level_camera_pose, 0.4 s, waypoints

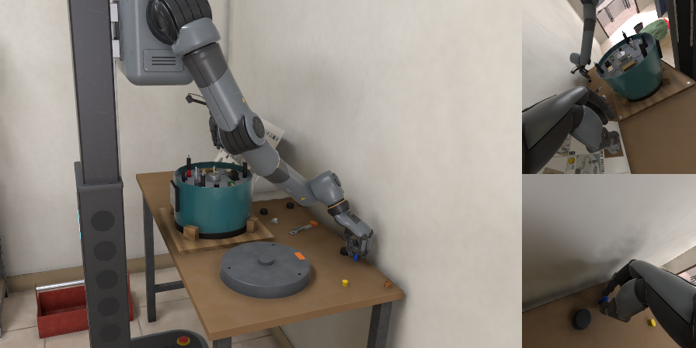R 305 659 1228, 1 100 1, 84 -1 -54, 2, tips 17 33 124, 25 59 125, 6 44 75, -13 40 66. L -136 480 1702, 0 100 0, -52 0 85, 22, tips 17 -28 123, 25 -66 124, 6 -66 124, -13 -41 67. Base. Camera 682, 1 33 94, 100 -5 0
R576665557501600501584499446002t500500500i500500500m500500500r500500500 L466620676500600500448500585022t500500500i500500500m500500500r500500500 B500500500

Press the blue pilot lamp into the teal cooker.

R576665557501600501584499446000t501512496i499487496m500500497r500501498
